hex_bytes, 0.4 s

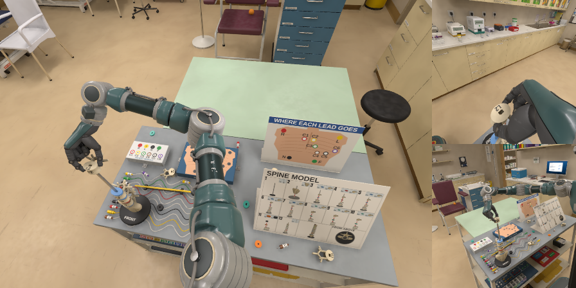R -413 566 333, 16 86 -48, -94 -2 -35, 21, tips 15 22 124, 15 72 125, 6 45 63, -10 43 56, -22 42 50. Base. Camera 969, -4 82 58, 100 5 0

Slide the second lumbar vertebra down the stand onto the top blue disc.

75C7F591D800800800EF7800800800800800800800800800800800800800800800800800800
